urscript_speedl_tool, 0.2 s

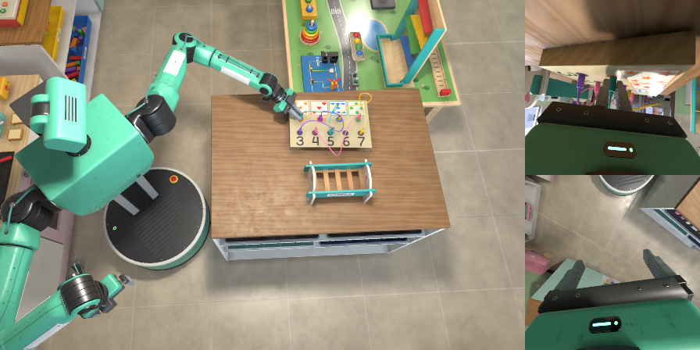R -415 1105 35, 0 100 0, 72 0 69, 110. L 180 1428 812, 69 62 -36, 46 0 89, 13. Base. Camera 1491, 1 94 35, 100 -1 0

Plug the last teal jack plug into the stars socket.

speedl(in_tool([0.000, 0.000, 0.000, 0.00, 0.00, 0.00]), a=5) # right
rq_move(0) # right
speedl(in_tool([-0.004, 0.001, -0.004, 0.01, -0.01, -0.01]), a=5) # left
rq_move(189) # left
set_base([0.000, 0.000, 0.00])
